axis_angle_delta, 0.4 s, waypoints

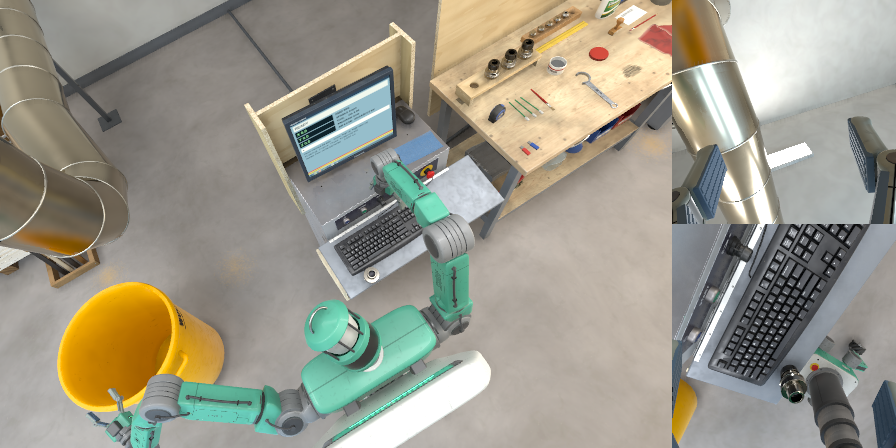R 468 -332 320, 0 0 -100, -94 -35 0, 116. L 364 852 245, 92 34 17, -34 94 -8, 84. Base. Camera -124 6 1545, 44 -10 -89, -48 -87 -14

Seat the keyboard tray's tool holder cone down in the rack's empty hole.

right position: 0.0 0.0 0.0
left position: 0.0 0.0 0.0
base: -0.4 -8.1 0.5
